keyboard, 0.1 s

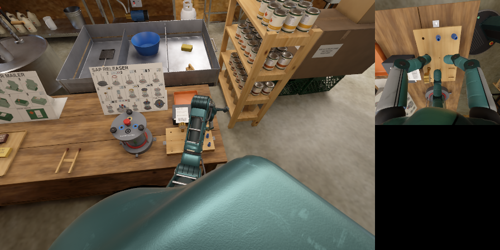R 84 673 434, 0 100 -1, -47 0 -88, 32, tips 0 -25 153, 21 12 152, -21 12 152. Base. Head -46 57. Camera 840, 0 84 54, 100 0 0

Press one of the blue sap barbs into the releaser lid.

> d9 f14 s1
